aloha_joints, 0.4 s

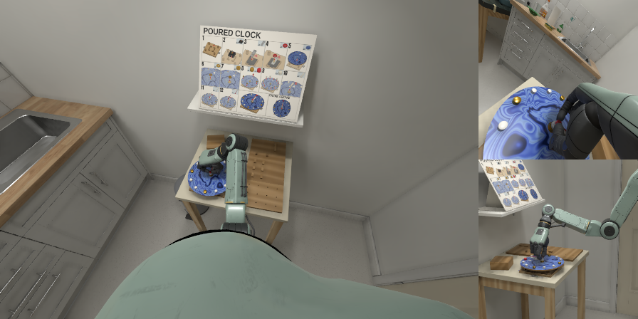R joints 18 21 89 39 -97 -70, 623 -36 58, 5 2 -100, 49 87 4, 0, tips 22 42 127, 25 67 129, 8 54 76, -13 52 67. Torso joints 709. Base. Head -17 53. Camera 100 -22 822, 58 -18 -80, -30 -96 0
[0.311, 0.369, 1.558, 0.672, -1.702, -1.214, 0.00, 0.022, 0.042, 0.127, 0.025, 0.067, 0.129, 0.008, 0.054, 0.076, -0.013, 0.052, 0.067, 0.709, 0.000, 0.000, 0.000, -0.300, 0.920]

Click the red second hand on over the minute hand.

[0.310, 0.369, 1.583, 0.671, -1.723, -1.199, 0.00, 0.023, 0.048, 0.126, 0.026, 0.062, 0.128, 0.008, 0.054, 0.076, -0.013, 0.052, 0.067, 0.709, 0.000, 0.000, 0.000, -0.298, 0.920]
